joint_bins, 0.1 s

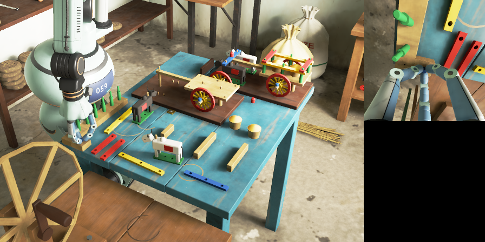R joints 51 28 125 21 22 -54, 215 -315 34, 0 -1 -100, 96 -27 0, 7, tips 0 -11 146, 10 6 146, -10 5 146. Torso joints 224. Base. Camera 1020 -1065 849, -41 70 -58, 86 51 -1

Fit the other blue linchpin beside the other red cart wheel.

128 128 128 128 128 128 0 128 128 128 128 128 128 128 128 128 128 128 128 128
